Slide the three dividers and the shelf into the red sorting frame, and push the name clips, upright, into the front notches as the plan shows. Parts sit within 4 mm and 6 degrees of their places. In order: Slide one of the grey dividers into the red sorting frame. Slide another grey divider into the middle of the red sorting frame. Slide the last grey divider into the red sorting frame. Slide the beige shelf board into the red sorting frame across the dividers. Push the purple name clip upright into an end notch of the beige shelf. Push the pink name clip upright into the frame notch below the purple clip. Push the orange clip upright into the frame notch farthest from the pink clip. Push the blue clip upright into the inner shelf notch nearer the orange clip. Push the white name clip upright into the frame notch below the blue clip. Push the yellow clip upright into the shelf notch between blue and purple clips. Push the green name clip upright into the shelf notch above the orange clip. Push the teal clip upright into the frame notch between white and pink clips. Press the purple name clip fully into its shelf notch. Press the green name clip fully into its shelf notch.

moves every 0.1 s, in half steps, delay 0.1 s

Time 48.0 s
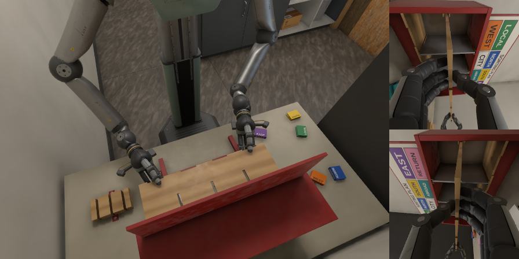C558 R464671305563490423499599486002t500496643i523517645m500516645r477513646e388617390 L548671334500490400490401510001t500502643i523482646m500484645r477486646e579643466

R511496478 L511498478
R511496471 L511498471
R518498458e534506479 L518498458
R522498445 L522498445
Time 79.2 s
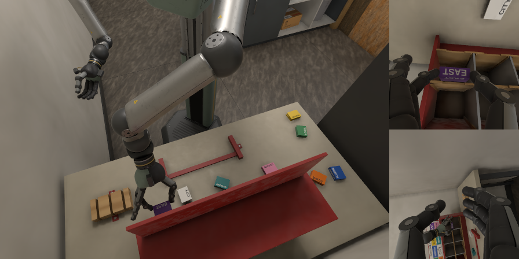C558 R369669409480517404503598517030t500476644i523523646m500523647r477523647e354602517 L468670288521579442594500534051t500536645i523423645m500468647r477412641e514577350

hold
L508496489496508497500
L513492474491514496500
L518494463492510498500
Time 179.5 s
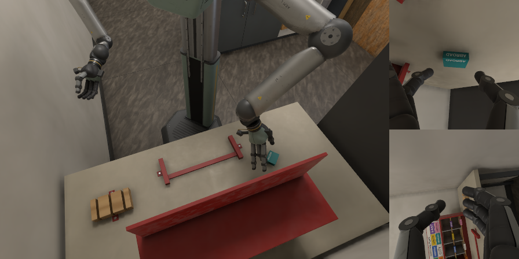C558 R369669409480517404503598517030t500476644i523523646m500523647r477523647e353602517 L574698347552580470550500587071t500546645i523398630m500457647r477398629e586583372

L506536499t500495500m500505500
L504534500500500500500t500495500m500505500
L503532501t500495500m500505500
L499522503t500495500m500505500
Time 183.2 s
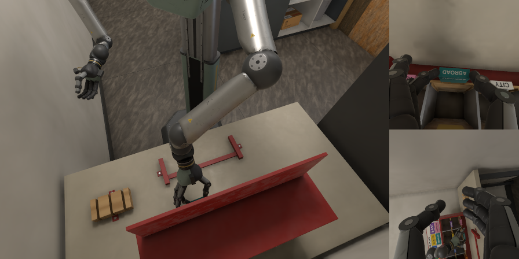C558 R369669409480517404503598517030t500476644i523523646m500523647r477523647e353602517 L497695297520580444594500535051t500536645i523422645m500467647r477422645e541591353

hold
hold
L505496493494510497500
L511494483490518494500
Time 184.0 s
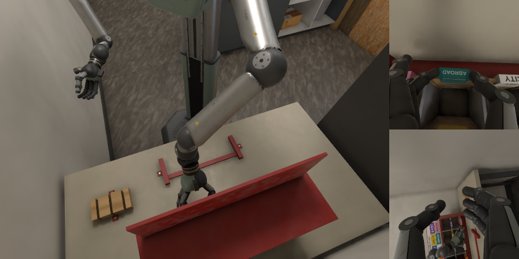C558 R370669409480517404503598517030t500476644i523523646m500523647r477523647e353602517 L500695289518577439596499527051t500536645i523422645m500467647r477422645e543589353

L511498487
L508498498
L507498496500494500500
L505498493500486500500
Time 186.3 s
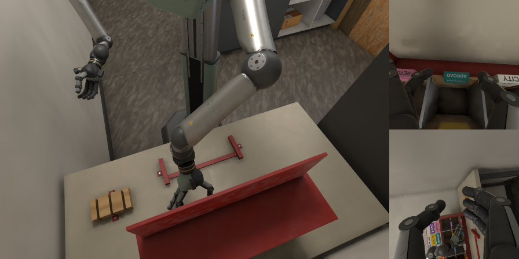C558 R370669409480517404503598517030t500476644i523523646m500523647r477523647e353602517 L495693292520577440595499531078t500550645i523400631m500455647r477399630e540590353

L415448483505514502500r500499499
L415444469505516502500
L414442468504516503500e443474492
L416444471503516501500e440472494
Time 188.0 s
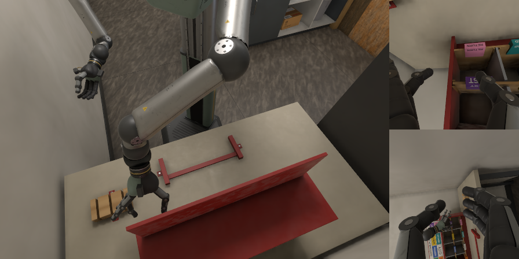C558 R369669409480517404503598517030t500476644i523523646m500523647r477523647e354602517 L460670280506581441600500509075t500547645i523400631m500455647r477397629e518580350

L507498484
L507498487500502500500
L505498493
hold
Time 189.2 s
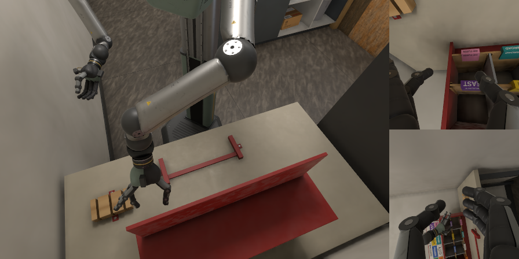C558 R369669408480517404503598517030t500476644i523523646m500523647r477523647e354602517 L461669291505581442600500509074t500547645i523400631m500455647r477397629e524580350

L600474573506496499500
L599472569507496501500
L598472567505496502500e585470513
L589474563504496500500e569452510
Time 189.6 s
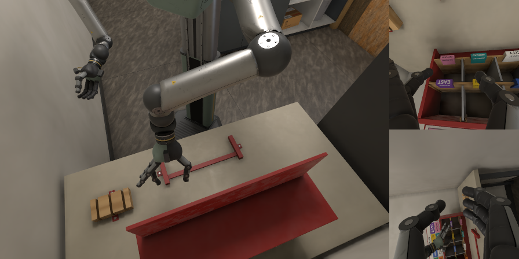C558 R370669409480517404503598517030t500476644i523523646m500523647r477523647e354602517 L482663309506584445599501512074t500547645i523400631m500455647r477397629e548574351

L572480552504496498500e548456508
L550486536504496498500e528466505
L527492520e514482501
Le500494500
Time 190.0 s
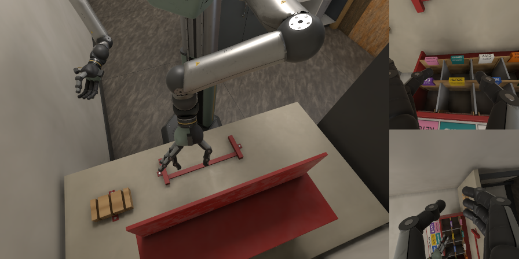C558 R370669409480517404503598517030t500476644i523523646m500523647r477523647e354602517 L495660318507584447599500514074t500547645i523400631m500455647r477397629e555568352

hold
hold
L525504500
L554510498498502501500
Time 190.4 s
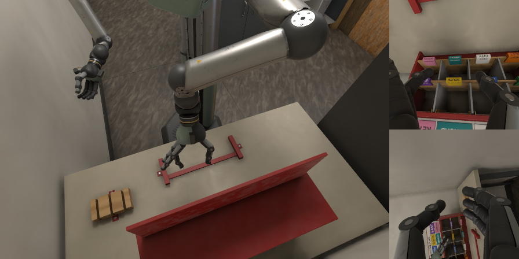C558 R369669408480517404503598517030t500476644i523523646m500523647r477523647e354602517 L496660318508585447599500514074t500547645i523400631m500455647r477397629e556567352

L584516495496502500500
L604520493496504500500
L612522491496504500500
L613522490496504500500
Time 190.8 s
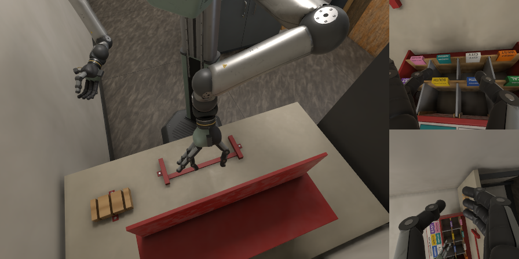C558 R369669409480517404503598517030t500476644i523523646m500523647r477523647e354602517 L511663317507584446599500512074t500547645i523400631m500455647r477397629e573568360

L609522490496504500500
L603520491496504500500
L586516494496502500500
L559508495496502500500
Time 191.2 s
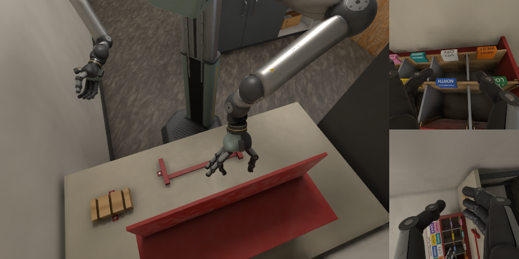C558 R370669409480517404503598517030t500476644i523523646m500523647r477523647e354602517 L536669314506582443599500510074t500547645i523400631m500455647r477397629e594569377

L529504498
hold
L499498503
hold
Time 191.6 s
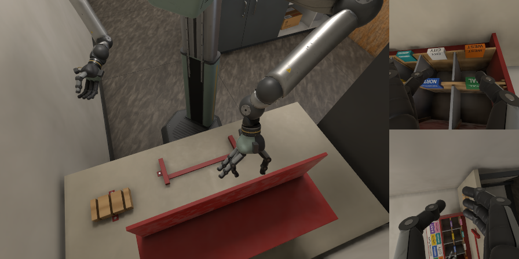C558 R370669409480517404503598517030t500476644i523523646m500523647r477523647e354602517 L544670313505581442600500509074t500547645i523400631m500455647r477397629e599568383

hold
hold
L499498503
hold
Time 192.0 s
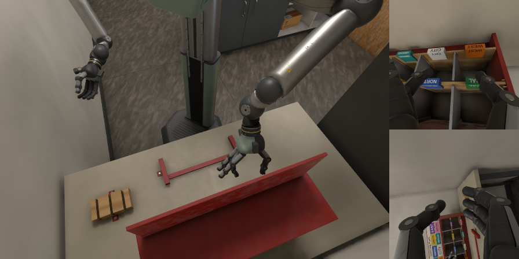C558 R370669409480517404503598517030t500476644i523523646m500523647r477523647e354602517 L544670313505581442600500509074t500547645i523400631m500455647r477397629e599568383

hold
L499498503
hold
hold
L507504492
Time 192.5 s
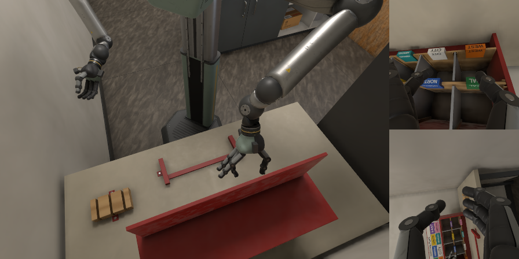C558 R370669408480517404503598517030t500476644i523523646m500523647r477523647e354602517 L543670313505581442600500509074t500547645i523400631m500455647r477397629e599568383

L512506480
L511504478
L508500482
L507498484
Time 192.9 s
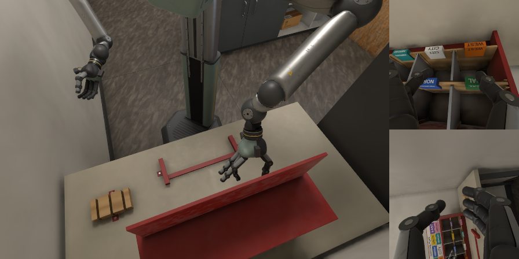C558 R370669409480517404503598517030t500476644i523523646m500523647r477523647e354602517 L545671309505581442600500509074t500547645i523400631m500455647r477397629e598569382

L507498487
L503498494
L502498499
hold
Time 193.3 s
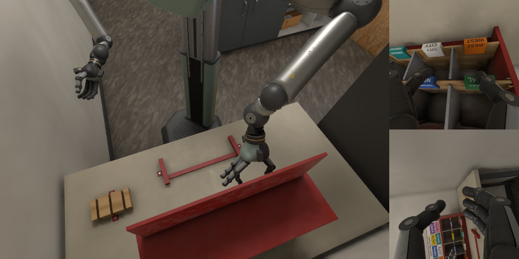C558 R370669409480517404503598517030t500476644i523523646m500523647r477523647e354602517 L546671307505581442600500509074t500547645i523400631m500455647r477397629e598569381

hold
L495498519
L485496540
L470494562
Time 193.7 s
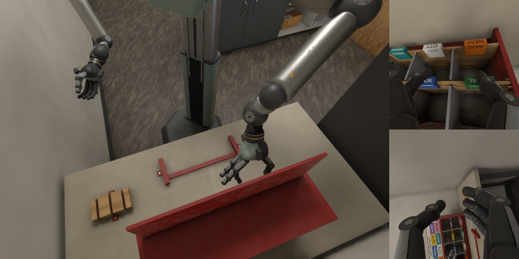C558 R370669408480517404503598517030t500476644i523523646m500523647r477523647e354602517 L545671309505581442600500509074t500547645i523400631m500455647r477397629e598569382

L451488573502500499500
L426476561504498500500
L409464539507496501500e437498427
L405460523507494501500e415492412
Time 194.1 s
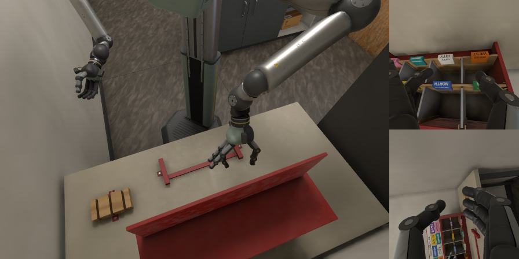C558 R370669409479517404503598517030t500476644i523523646m500523647r477523647e354602517 L533668322505582443600500510074t500547645i523400631m500455647r477397629e596569379

L411458513506494499500e407488414
L432468513506494499500e420490434
L456476511e445492457
L482488508
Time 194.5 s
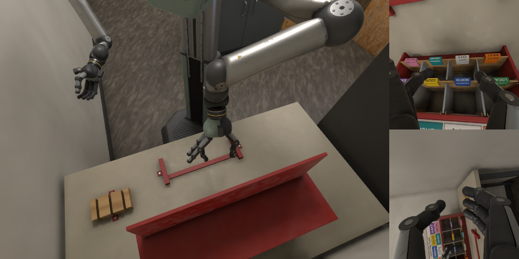C558 R369669408480517404503598517030t500476644i523523646m500523647r477523647e354602517 L515660325508585447599500514074t500547645i523400631m500455647r477397629e577567362

hold
hold
L500500500
hold
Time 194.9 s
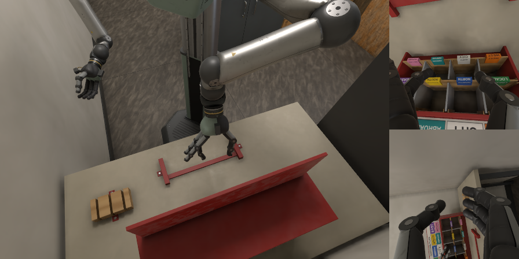C558 R370669409480517404503598517030t500476644i523523646m500523647r477523647e353602517 L515660325508585447599500514074t500547645i523400631m500455647r477397629e576567361

hold
hold
hold
hold
hold
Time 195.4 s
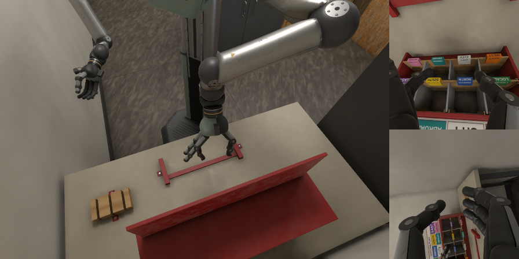C558 R369669409480517404503598517030t500476644i523523646m500523647r477523647e354602517 L514660325508585447599500514074t500547645i523400631m500455647r477397629e575567361

hold
hold
hold
hold
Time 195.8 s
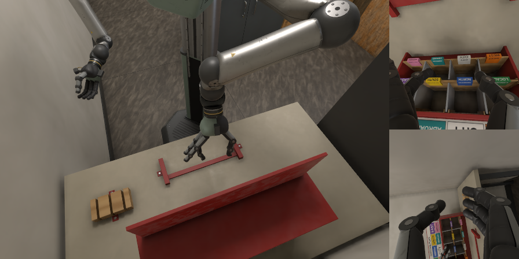C558 R369669409480517404503598517030t500476644i523523646m500523647r477523647e354602517 L514660325508585447599500514074t500547645i523400631m500455647r477397629e575567361

hold
hold
hold
hold
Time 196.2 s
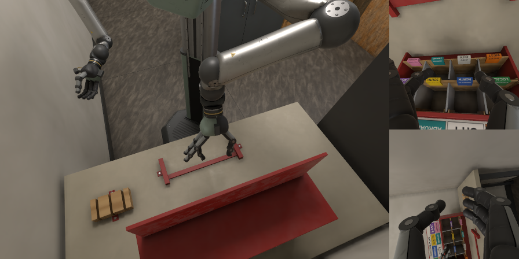C558 R369669409480517404503598517030t500476644i523523646m500523647r477523647e353602517 L514660325508585447599500514074t500547645i523400631m500455647r477397629e575567361

done
